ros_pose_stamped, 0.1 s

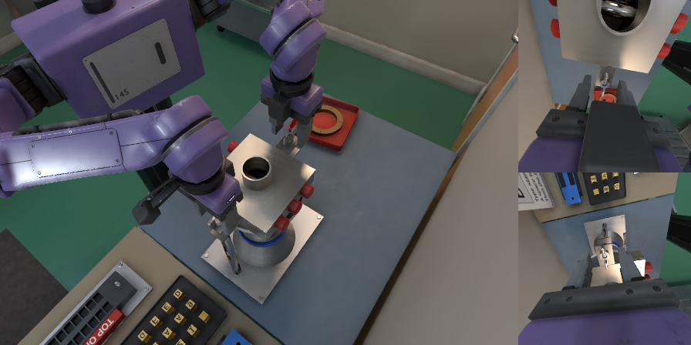R 551 -86 313, 0 0 -100, -98 -21 0, 48. L 504 125 313, 0 0 -100, -98 -22 0, 48. Base. Camera 805 -171 823, -45 31 -84, 65 76 -6
right_pose: {position: {x: 0.5510, y: -0.0859, z: 0.3133}, orientation: {x: 0.779, y: -0.627, z: 0.001, w: 0.000}}
right_gripper: {position: 0.0476}
left_pose: {position: {x: 0.5037, y: 0.1246, z: 0.3125}, orientation: {x: -0.780, y: 0.625, z: 0.002, w: 0.000}}
left_gripper: {position: 0.0482}
base: {forward: 0.0000, left: 0.0000, turn_left: 0.000}

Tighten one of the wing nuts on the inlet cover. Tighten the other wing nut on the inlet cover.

right_pose: {position: {x: 0.5408, y: -0.0958, z: 0.3152}, orientation: {x: 0.780, y: -0.626, z: 0.001, w: 0.000}}
left_pose: {position: {x: 0.5132, y: 0.1345, z: 0.3139}, orientation: {x: -0.781, y: 0.624, z: 0.002, w: 0.000}}
base: {forward: 0.0001, left: 0.0000, turn_left: 0.000}
